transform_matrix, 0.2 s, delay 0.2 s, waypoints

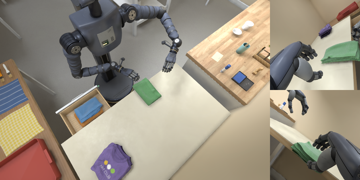R 368 67 839, 72 27 -64, 60 23 76, 47, tips 15 16 124, 21 77 125, 4 77 126, -12 78 122, -27 80 109. L 489 265 941, 24 -47 -85, -39 75 -53, 47, tips 15 -16 124, 21 -78 126, 4 -77 126, -13 -78 122, -28 -80 109. Base. Camera 760 -292 1839, -29 26 -92, 64 77 2
right matrix: -0.354 0.602 0.715 0.368 0.935 0.228 0.271 0.067 0.000 0.765 -0.644 0.839; gripper: 0.047; thumb: 0.015 0.016 0.124; index: 0.021 0.077 0.125; middle: 0.004 0.077 0.126; ring: -0.012 0.078 0.122; little: -0.027 0.080 0.109
left matrix: -0.888 -0.390 0.243 0.489 -0.460 0.753 -0.471 0.265 0.001 -0.530 -0.848 0.941; gripper: 0.047; thumb: 0.015 -0.016 0.124; index: 0.021 -0.078 0.126; middle: 0.004 -0.077 0.126; ring: -0.013 -0.078 0.122; little: -0.028 -0.080 0.109
base: 0.000 0.000 0.000

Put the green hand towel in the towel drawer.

right matrix: -0.355 0.602 0.715 0.371 0.935 0.228 0.272 0.071 0.001 0.765 -0.644 0.834; gripper: 0.068; thumb: 0.015 0.004 0.124; index: 0.021 0.089 0.125; middle: 0.004 0.089 0.126; ring: -0.012 0.090 0.122; little: -0.027 0.090 0.109
left matrix: -0.888 -0.390 0.243 0.489 -0.460 0.753 -0.471 0.264 0.001 -0.530 -0.848 0.941; thumb: 0.015 -0.016 0.125; index: 0.021 -0.077 0.126; ring: -0.013 -0.078 0.121; little: -0.027 -0.079 0.109
